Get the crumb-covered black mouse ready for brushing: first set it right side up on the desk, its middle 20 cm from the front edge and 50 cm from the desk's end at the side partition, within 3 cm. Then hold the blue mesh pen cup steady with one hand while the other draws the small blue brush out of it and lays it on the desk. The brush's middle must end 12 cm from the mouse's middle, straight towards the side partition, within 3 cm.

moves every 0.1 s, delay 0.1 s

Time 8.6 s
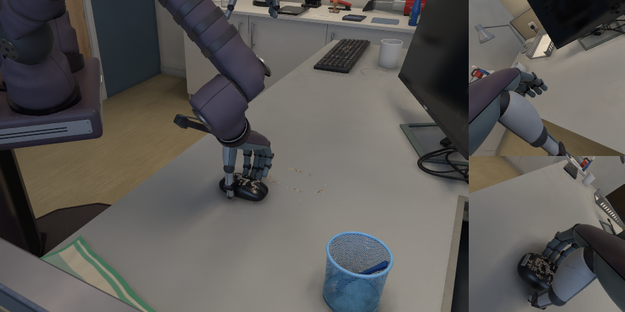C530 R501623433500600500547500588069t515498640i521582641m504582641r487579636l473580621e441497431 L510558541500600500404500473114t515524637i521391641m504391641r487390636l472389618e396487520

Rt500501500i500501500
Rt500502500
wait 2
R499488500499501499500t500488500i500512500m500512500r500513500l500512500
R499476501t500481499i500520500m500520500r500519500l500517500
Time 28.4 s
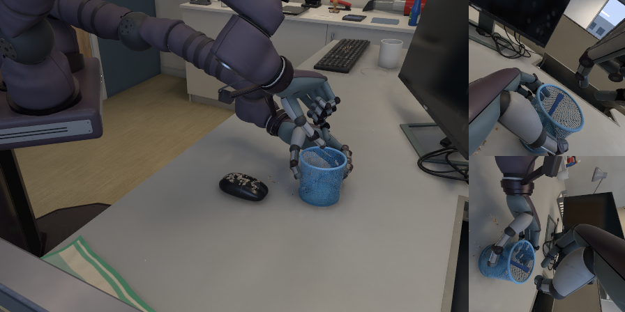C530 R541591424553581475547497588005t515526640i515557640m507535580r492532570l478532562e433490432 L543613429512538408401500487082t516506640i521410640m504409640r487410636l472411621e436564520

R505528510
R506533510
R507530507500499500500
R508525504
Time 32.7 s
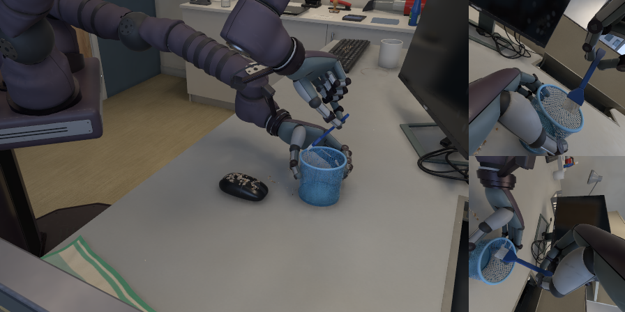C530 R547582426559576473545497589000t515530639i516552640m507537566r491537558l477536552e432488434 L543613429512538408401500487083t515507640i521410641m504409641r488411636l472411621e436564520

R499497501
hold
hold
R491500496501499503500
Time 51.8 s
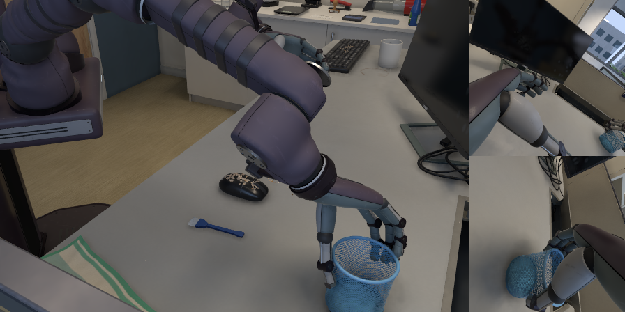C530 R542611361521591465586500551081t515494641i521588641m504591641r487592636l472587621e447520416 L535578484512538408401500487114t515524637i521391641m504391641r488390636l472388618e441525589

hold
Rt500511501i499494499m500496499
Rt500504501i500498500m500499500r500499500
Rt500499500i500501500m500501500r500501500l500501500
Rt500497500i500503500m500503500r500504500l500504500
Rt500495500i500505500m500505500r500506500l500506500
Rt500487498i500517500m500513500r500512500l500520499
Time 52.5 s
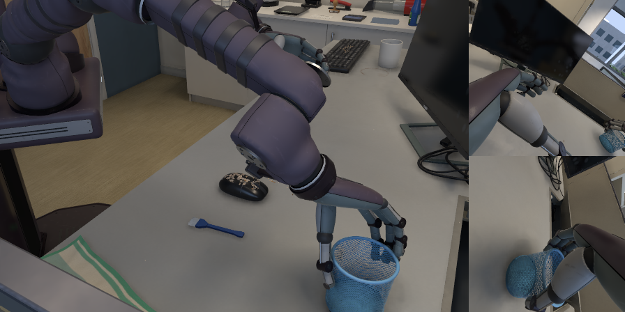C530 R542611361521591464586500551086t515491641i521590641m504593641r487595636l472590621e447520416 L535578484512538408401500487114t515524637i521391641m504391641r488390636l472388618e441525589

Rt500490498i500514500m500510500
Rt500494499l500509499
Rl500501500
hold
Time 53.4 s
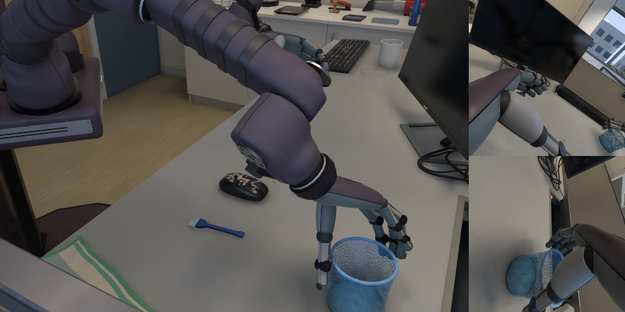C530 R543610361521591464586500551114t515478638i521608641m504607641r487608636l472607620e447519416 L535578484512538408401500487114t515524637i521391641m504391641r488390636l472388618e441525589

R493447505
R485440511
R475438518
R468441523
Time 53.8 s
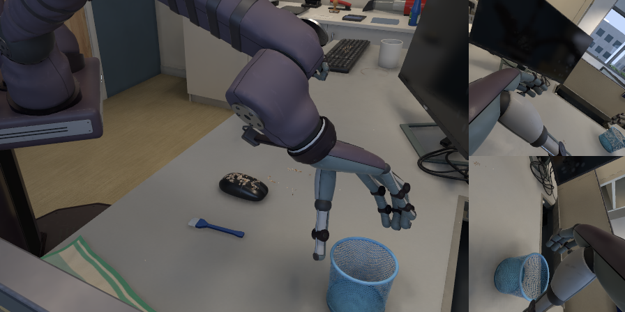C530 R540595362521591464586500551114t515475637i521610641m504609641r487610636l472607620e443511419 L535578484512537408401500487114t515524637i521391641m504391641r488390636l472388618e441525589

R465446524
R469455521
R475466518
R484479511
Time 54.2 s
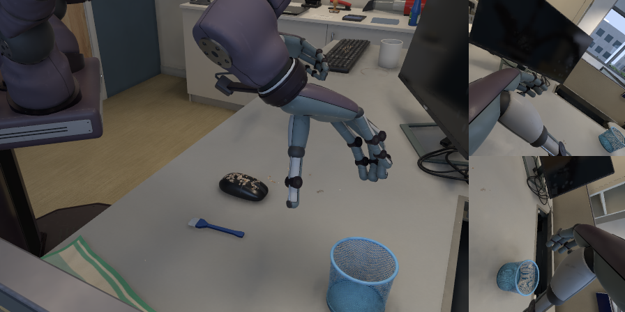C530 R531579369521591464586500551114t515475637i521610641m504609641r487610636l472607620e433495424 L535578484512537408401500487114t515524637i521391641m504391641r488390636l472388618e441525589

hold
R496495503
hold
hold
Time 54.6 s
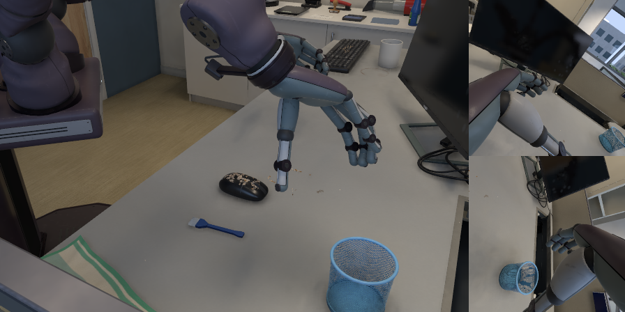C530 R528576371521591464586500551114t515475637i521610641m504609641r487610636l472607620e429491427 L535578484512538408401500487114t515524637i521391641m504391641r488390636l472388618e441525589

hold
hold
hold
hold
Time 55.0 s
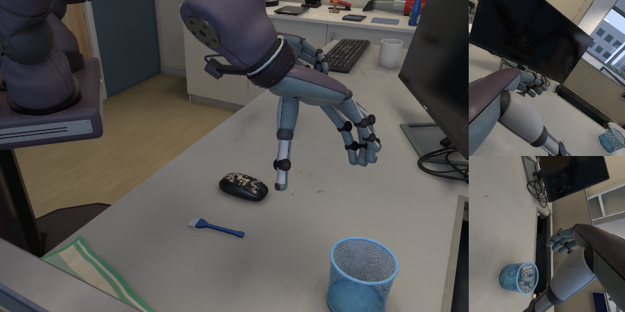C530 R528576371521591464586500551114t515475637i521610641m504609641r487610636l472607620e429491427 L535578484512538408401500487114t515524637i521391641m504391641r488390636l472388618e441525589

hold
hold
hold
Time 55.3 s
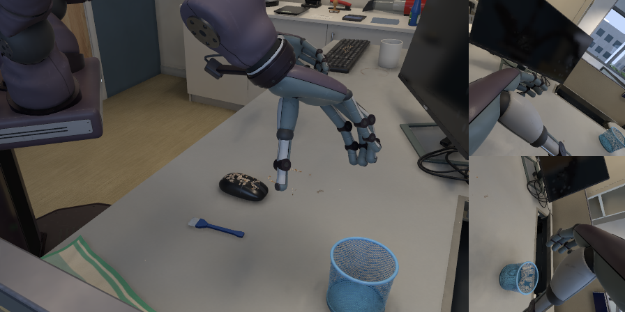C530 R528576371521591464586500551114t515475637i521610641m504609641r487610636l472607620e429491427 L535578484512538408401500487114t515524637i521391641m504391641r488390636l472388618e441525589

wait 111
Rl500502499
hold
hold
hold
hold
hold
hold
hold
hold
hold
hold
hold
hold
hold
hold
hold
hold
hold
hold
hold
hold
hold
hold
hold
hold
hold
hold
hold
hold
hold
hold
hold
hold
hold
hold
hold
hold
hold
hold
hold
hold
hold
hold
hold
hold
hold
hold
hold
hold
hold
hold
hold
hold
hold
hold
hold
hold
hold
hold
hold
hold
hold
hold
hold
hold
hold
hold
hold
hold
hold
hold
hold
hold
hold
hold
hold
hold
hold
hold
hold
hold
done
